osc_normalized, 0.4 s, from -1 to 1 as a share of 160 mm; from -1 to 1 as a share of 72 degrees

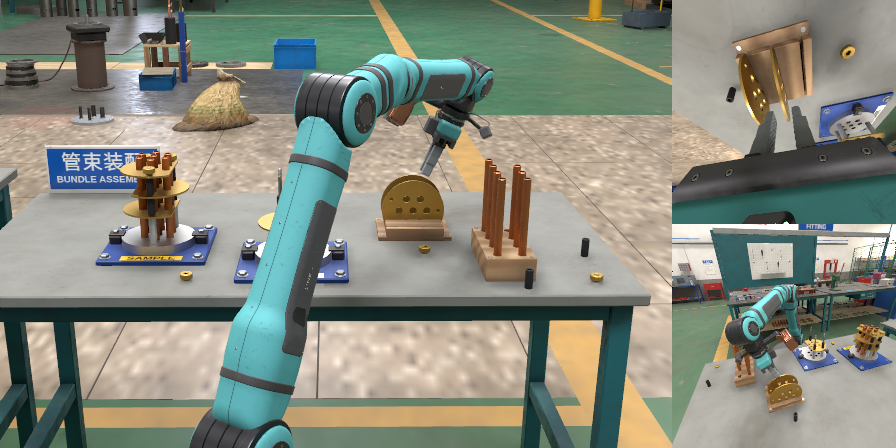R 601 -580 151, 13 39 -91, -94 33 1, 23. Base. Camera -1176 277 680, 89 -32 -32, -34 -94 0

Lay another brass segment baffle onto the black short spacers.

[0.000, 0.002, -0.002, 0.002, 0.001, 0.000, 0.59, 0.000, 0.000, 0.000]
